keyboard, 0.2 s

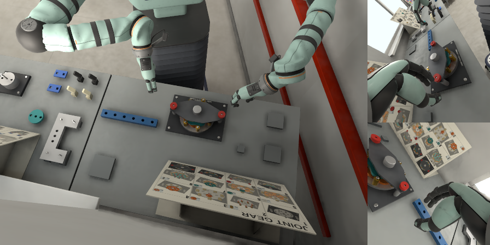R -133 781 452, 0 100 0, 9 0 -100, 35, tips 13 15 105, 20 64 105, 6 63 105. L 179 780 376, 0 100 0, 97 -1 23, 26, tips 13 -21 104, 20 -60 105, 6 -60 105. Base. Camera 924, -3 93 36, 100 3 0

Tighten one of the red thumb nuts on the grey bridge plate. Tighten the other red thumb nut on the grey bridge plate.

L> a22 f12 s6 q8 z3
